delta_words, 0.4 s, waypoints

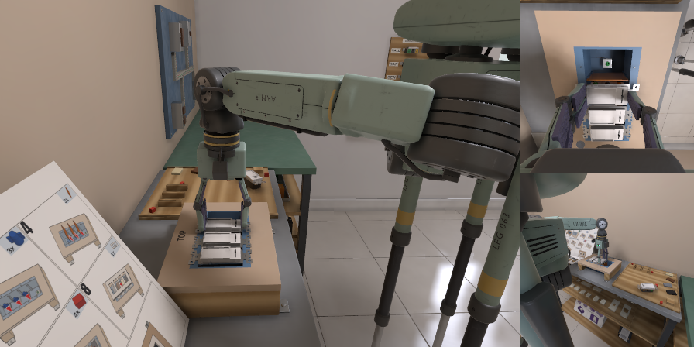R -64 316 562, 0 100 0, 100 0 6, 66. Base. Camera 405, 1 37 93, 100 -2 0

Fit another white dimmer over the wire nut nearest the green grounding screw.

R down 3 tipaway 0 close 5 B500500500
